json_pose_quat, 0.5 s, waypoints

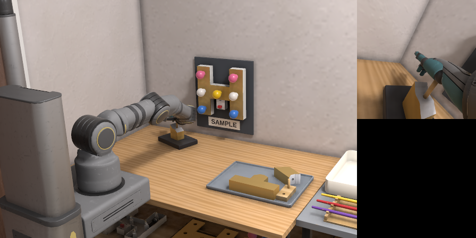R 704 214 63, 14 54 -83, 76 48 44, 0, tips 54 81 67, 20 67 88, 4 71 94. Base. Camera -860 -980 759, 76 56 -32, 58 -81 -5
{"arm": {"position": [0.704, 0.214, 0.063], "rotation": [0.060, -0.421, -0.859, -0.285], "gripper": 0.000, "thumb": [0.054, 0.081, 0.067], "index": [0.020, 0.067, 0.088], "middle": [0.004, 0.071, 0.094]}, "base": [0.000, 0.000, 0.000]}

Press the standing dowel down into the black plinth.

{"arm": {"position": [0.706, 0.213, 0.046], "thumb": [0.054, 0.080, 0.067]}}
